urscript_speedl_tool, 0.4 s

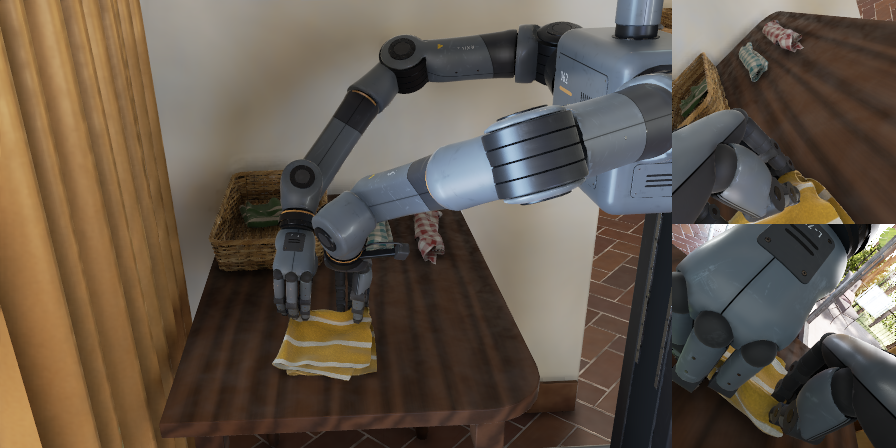R -83 593 1002, -6 100 -7, -11 -8 -99, 0, tips 17 39 123, 24 53 125, 6 49 126, -13 47 121. L 14 595 997, -3 100 -6, -9 -6 -99, 0, tips 16 -36 124, 24 -53 125, 6 -52 126, -13 -48 121. Base. Camera 648, -2 40 92, 100 4 0

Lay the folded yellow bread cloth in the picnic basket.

speedl(in_tool([0.001, 0.015, -0.046, 0.00, 0.00, 0.00]), a=5) # right
rq_move(254) # right
set_thumb([0.000, 0.000, 0.000]) # right
set_index([0.000, 0.000, 0.000]) # right
set_middle([0.000, 0.000, 0.000]) # right
set_ring([0.000, 0.000, 0.000]) # right
speedl(in_tool([0.001, 0.014, -0.042, 0.00, 0.00, 0.00]), a=5) # left
rq_move(255) # left
set_thumb([0.000, 0.000, 0.000]) # left
set_index([0.000, 0.000, 0.000]) # left
set_middle([0.000, 0.000, 0.000]) # left
set_ring([0.000, 0.000, 0.000]) # left
set_base([0.000, 0.000, 0.000])
